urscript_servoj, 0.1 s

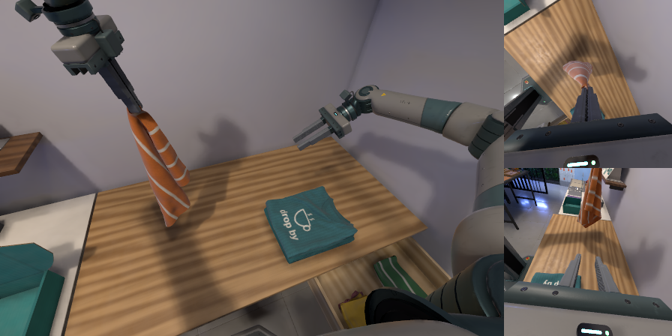R joints 84 66 -95 79 -34 68 -91, 634 -373 1207, 9 82 -56, 100 -9 3, 35. L joints 118 29 -97 90 110 -86 130, 657 104 1421, 15 -12 -98, 92 -35 19, 2. Torso joints 933. Base. Head -18 45. Camera 140 -31 1660, 67 -22 -71, -31 -95 0
servoj([1.4580, 1.1589, -1.6497, 1.3732, -0.5854, 1.1894, -1.5904]) # right
rq_move(186) # right
servoj([2.0542, 0.5044, -1.6924, 1.5701, 1.9132, -1.4985, 2.2666]) # left
rq_move(250) # left
set_torso([0.933])
set_base([0.000, 0.000, 0.0000])
set_head([-0.3149, 0.7853])

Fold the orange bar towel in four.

servoj([1.4597, 1.1615, -1.6496, 1.3798, -0.5871, 1.1863, -1.5875]) # right
servoj([2.0561, 0.5098, -1.6914, 1.5758, 1.9134, -1.4972, 2.2687]) # left
rq_move(255) # left
set_head([-0.3123, 0.7864])
